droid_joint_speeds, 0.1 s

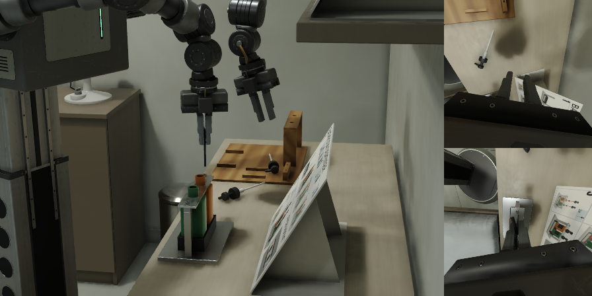R joints 106 -20 -118 84 -57 18 -118, 441 108 235, 0 0 -100, 72 69 0, 4. L joints 103 54 -116 129 -73 -21 78, 455 360 242, 28 7 -96, 95 8 29, 23. Torso joints 863. Camera 1508 -1240 733, -58 76 -29, 80 60 -1

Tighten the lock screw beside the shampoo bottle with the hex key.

[-0.12, 0.00, 0.01, -0.07, -0.07, -0.08, -0.60, 1.00, -0.04, -0.01, -0.01, -0.03, 0.03, -0.03, -0.02, 0.79, 0.014]
